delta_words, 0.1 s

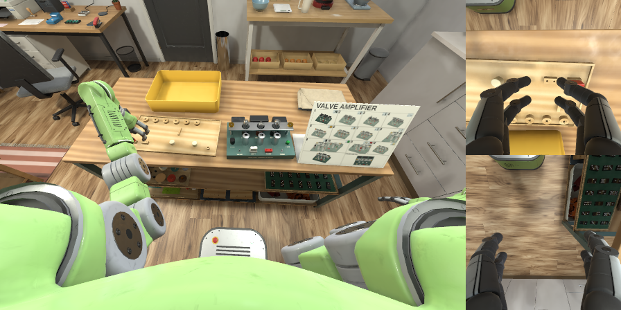R 601 611 92, 0 100 0, 1 0 100, 126, tips 18 -74 147, 18 74 147, -18 74 147, -18 -74 147. L -457 596 469, 2 100 8, -100 1 8, 41, tips 18 29 147, 18 -28 146, -18 -29 147, -18 28 147. Base. Camera 1479, 0 86 52, 100 0 0

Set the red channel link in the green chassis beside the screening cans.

R right 0i500500500m500500500r500500500 L left 52 down 11 away 8 tipaway 1 tipleft 1t500500500i500500501m500500500r500500500 B500500500
